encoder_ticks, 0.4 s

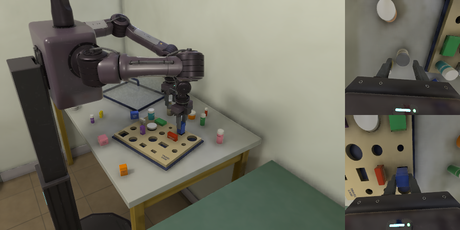R joints 93 34 -115 96 -67 0 46, 479 -158 74, 0 0 -100, 97 26 0, 28. L joints 94 8 -120 67 -64 15 78, 561 59 81, 0 0 -100, -96 -29 0, 53. Torso joints 934. Base. Camera -174 -1019 771, 49 71 -51, 83 -56 2
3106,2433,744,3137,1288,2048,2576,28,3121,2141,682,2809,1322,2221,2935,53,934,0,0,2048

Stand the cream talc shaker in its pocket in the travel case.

3098,2429,741,3128,1295,2045,2572,24,3094,2136,675,2792,1338,2208,2929,53,933,0,0,2048
